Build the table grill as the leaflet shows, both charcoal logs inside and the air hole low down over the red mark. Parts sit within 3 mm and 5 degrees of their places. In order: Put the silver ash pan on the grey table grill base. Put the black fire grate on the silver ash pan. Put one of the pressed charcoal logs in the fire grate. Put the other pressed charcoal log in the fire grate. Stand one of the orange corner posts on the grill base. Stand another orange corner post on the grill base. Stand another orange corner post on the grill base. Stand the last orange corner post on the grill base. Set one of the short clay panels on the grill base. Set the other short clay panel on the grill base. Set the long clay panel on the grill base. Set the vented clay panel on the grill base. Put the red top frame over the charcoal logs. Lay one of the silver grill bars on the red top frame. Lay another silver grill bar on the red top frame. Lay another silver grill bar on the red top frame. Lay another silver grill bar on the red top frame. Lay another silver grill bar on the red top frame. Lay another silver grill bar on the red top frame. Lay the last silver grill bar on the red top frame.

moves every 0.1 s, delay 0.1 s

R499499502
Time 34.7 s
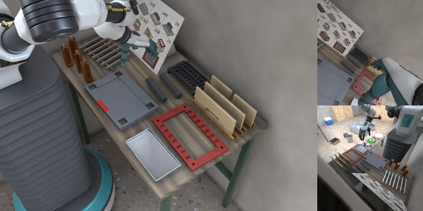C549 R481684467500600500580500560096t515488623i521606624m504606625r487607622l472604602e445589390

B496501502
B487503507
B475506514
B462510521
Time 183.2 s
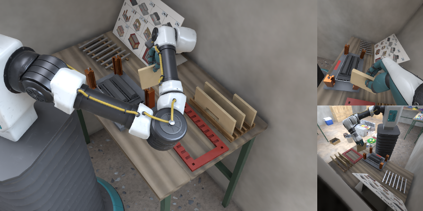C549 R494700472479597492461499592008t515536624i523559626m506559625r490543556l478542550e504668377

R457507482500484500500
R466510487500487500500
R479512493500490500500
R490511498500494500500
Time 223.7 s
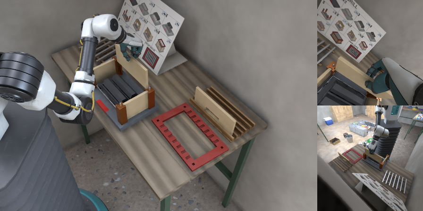C549 R472711501498600496578504562008t514534624i524558625m506557625r490543556l478542551e431703423

R498490500500499499500
R498490500499499499500
R498491500498499498500
R498492500498499498500
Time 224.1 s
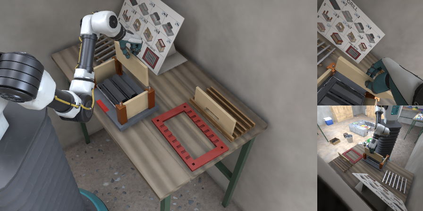C549 R472708501499600495577504563008t514534624i524558625m506557625r490543556l478542551e431702425

hold
R499495499
hold
hold
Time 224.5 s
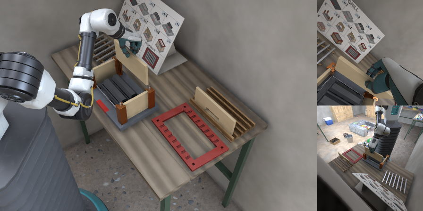C549 R472707501501600494577503564008t514534624i524558625m506557625r490543556l478542551e430702426

hold
hold
hold
R499501499501499499500
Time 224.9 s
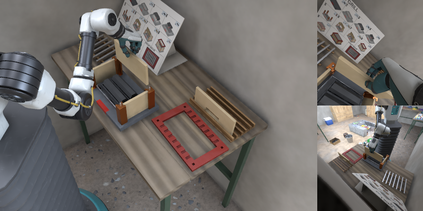C549 R472707501501600494577503564008t514534624i524558625m506557625r490543556l478542551e430702426

R499503499502499499500
R499505499
R498504499
R497503501
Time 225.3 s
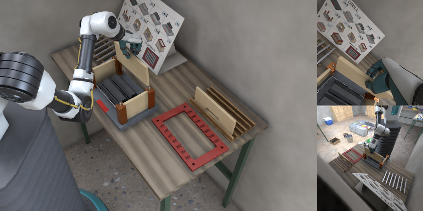C549 R472709501501600495576502564008t515534624i524558625m506557625r490543556l478542551e430703424

R496501503
hold
R498498500
hold
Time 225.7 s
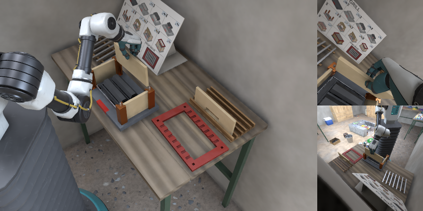C549 R471711502501600495576502564008t515534624i524558625m506557625r490543556l478542551e429703424

hold
R499498499501500500500
R499499500502500501500
R499499499502500502500
R500499498502500502500
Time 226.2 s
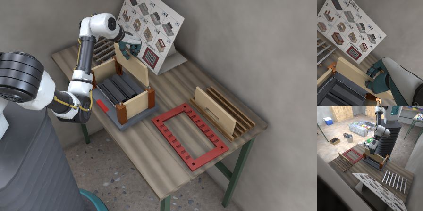C549 R471711502501600497576502564008t514534624i524558625m506557625r490543556l478542551e429703424

R500499497
R499499497501501500500
R499499498501501501500
R499500498502500501500
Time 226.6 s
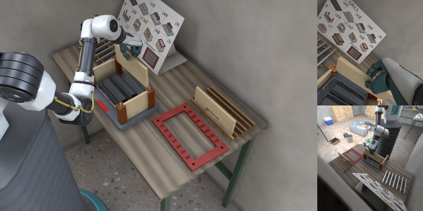C549 R472712502499600499577502564008t514534624i524558625m506556625r490543556l478542551e430704422

R500500497
R500499497
R500498498501500501500
hold
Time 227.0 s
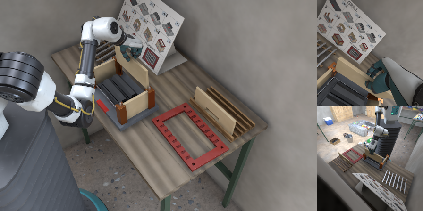C549 R472713501498600500577501564008t514534624i524558625m506557625r490543556l478542551e431705420

R499498499500500500500
hold
hold
R500501499501500500500
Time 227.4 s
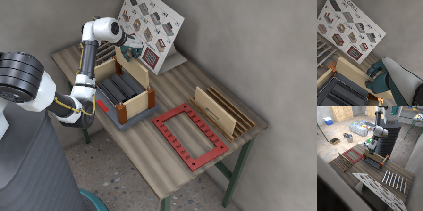C549 R472713501497600501577502564008t514534624i524558625m506557625r490543556l478542551e432705420

R500506498
R500512498
R499516499
R499520499
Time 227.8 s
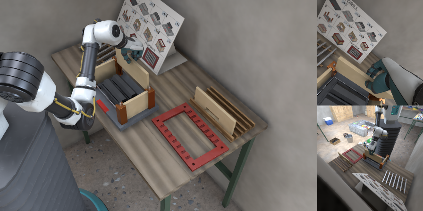C549 R473716501497600501577501564008t514534624i524558625m506557625r490543556l478542551e432705418

R499522499
R499522499
R499520499
R499518500
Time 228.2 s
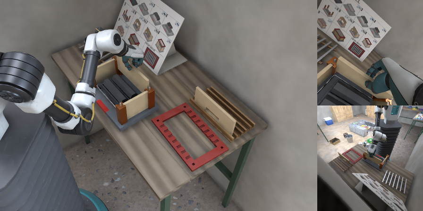C549 R473726501497600501577501564008t514534624i524558625m506557625r490543556l478542551e431707414

R499515500
R499511499
R499508499
R499505500
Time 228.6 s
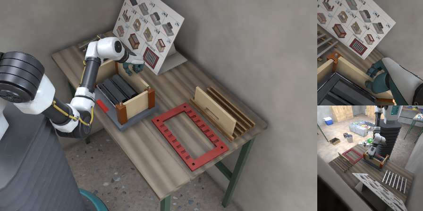C549 R473733501497600501577501564008t514534624i524558625m506556625r490543556l478542551e430708412

R499503500
hold
R499499499
hold
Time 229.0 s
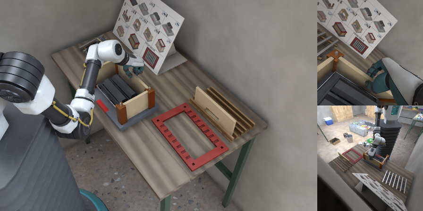C549 R473736501497600501577501564008t514534624i524558625m506556625r490543556l478542551e430708411

hold
R499499500t500507498i500498499m500495497
Rt500502499i500499500m500498499
Rt500499500i500501500m500501500
Rt500497500i500504500m500503500
Rt500495500i500506500m500505500
Rt500494500i500507500m500508500r500499502l500498504
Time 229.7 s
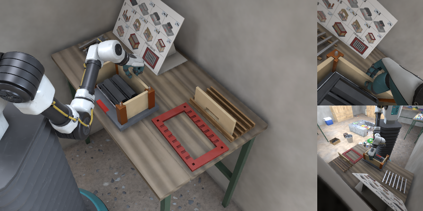C549 R473736501497600502577501564011t515532625i524559625m506558625r490543556l478542551e430708411

Rt500497500r500498506l500499503
Ri500502500r500499504l501498506
Rm500501500l501500503
Rr500500502l500500503
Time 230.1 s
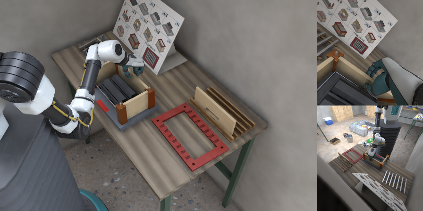C549 R473736501497600502577501564023t515527625i524565625m506565625r490541561l478540555e430708411

Rl500500502
Rr500500502
Rr500500502
R499497499r500500502l501500501
R499488499r500500502
R501478499
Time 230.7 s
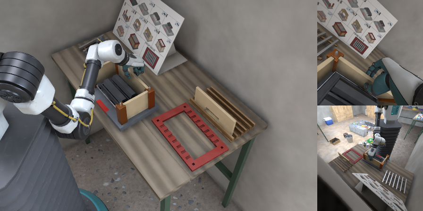C549 R473736501497600502577501564023t515528625i524565625m506566625r490541564l478540558e430708411

R511472495r500499501l500499501
R523474489500501500500r500499501
R535480483
R542487479500501500500
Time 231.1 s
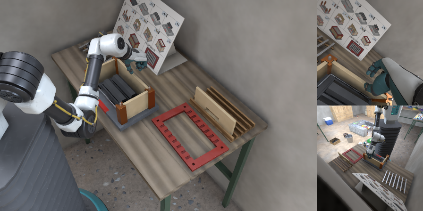C549 R478726499497600502577501564023t515528625i524565625m506566625r490540565l479539560e436707411

R546491477
R546493478500501499500
R545495478
R546496478499501499500
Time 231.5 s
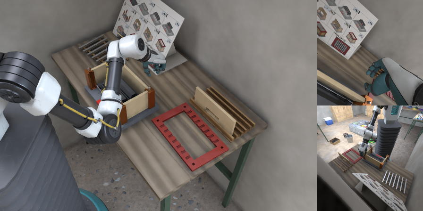C549 R499723489498600502578501563023t515528625i524565625m506566625r490540566l478539560e463699398

R547497478499502499500
R547498478
R546499478
R546500478500501499500
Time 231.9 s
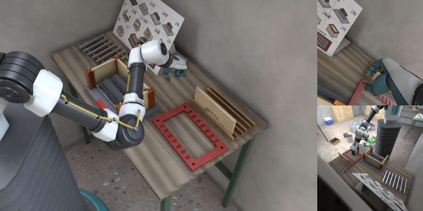C549 R517722481498600500579501561023t515528625i524565625m506566625r490540566l478539560e476689389

R546501478
R546502479500501499500
R545504479500501499500
R544506479500501499500
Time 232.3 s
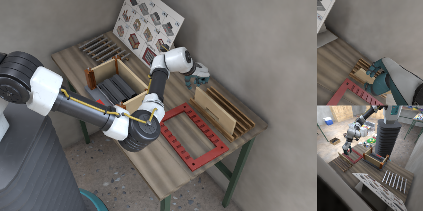C549 R538724472499600500580501561023t515528625i524565625m506566625r490540566l478539560e486676382

R539509481500501499500
R532511485500501499500
R520514490
R509514495
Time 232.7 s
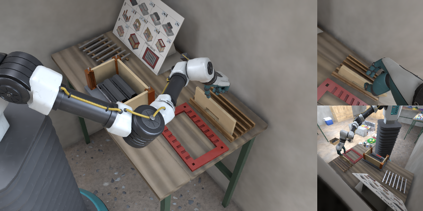C549 R555728465499600500580500559023t515528625i524565625m506566625r490540566l478539560e488673383

R502509498
R500504499
R500501499
hold
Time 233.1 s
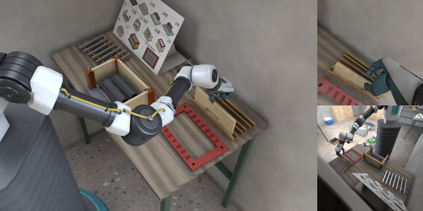C549 R558733463500600500581500559023t515528625i524565625m506566625r490540566l478539560e487675386

hold
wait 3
R496501499
R495503499
R496508499
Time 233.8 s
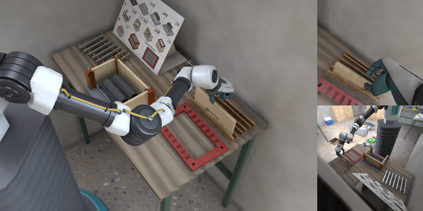C549 R558733463500600500581500559023t515528625i524565625m506566625r490540566l478539560e486676386

R498512499
R498513499
R498510500
R498507500
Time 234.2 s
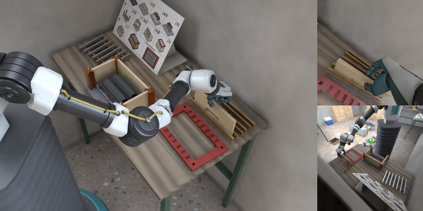C549 R557738463500600500581500559023t515528625i524565625m506566625r490540566l478539560e485679387

R499504500
R499502499
hold
hold
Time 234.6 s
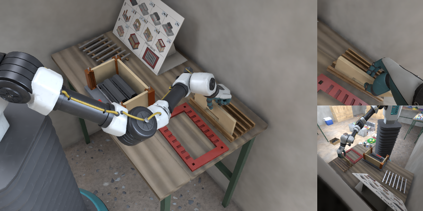C549 R557742463500600500581500559023t515528625i524565625m506566625r490540566l478539560e483680389

hold
R498498500t500506500i500495500m500495500
hold
Ri500495500m500495500
Rt500505500i500495500m500495500
